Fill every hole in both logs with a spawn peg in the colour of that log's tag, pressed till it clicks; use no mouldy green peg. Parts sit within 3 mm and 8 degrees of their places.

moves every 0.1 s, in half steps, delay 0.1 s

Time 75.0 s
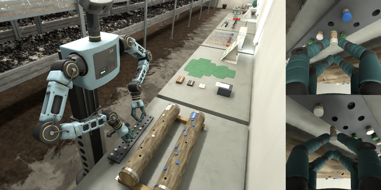C533 R488709445551585513471503596010t518487631i519513632m481506630r481495630e406642388 L501708489518585451595497530010t519514630i519488631m481496631r481507631e507636586

R519438488477500455500 L577438537476500454500
R523440484477500455500 L582446541476500454500
R530448479476500454500 L586454541476500454500
R535454476476500454500 L590462538476502454500
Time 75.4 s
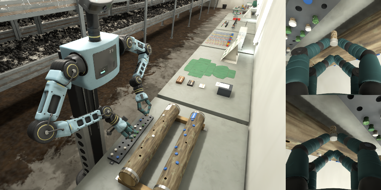C533 R492698442570571503474522594010t518487631i519513632m481506630r481495630e401641388 L513697494538571441592477532010t519514630i519488631m481496631r481507631e506625594

R538470474477500455500 L590472531477502455500
R539486476479500459500 L584486521479502459500
R534498479482500467500 L568496512482500467500
R524502485487500475500i499484493 L549500503487500475500
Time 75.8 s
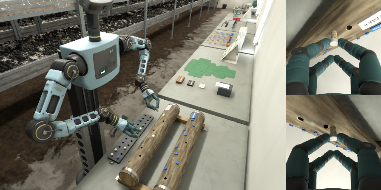C533 R498691438586551495482540590010t518487631i519513632m481506630r481495630e398643390 L529692499553551432585459535010t519514630i519488631m481496631r481507631e505618598

R514502492 L527502502
Ri499484493 L512500500496500493500
Ri499484493
R497498499499500498500i499484493
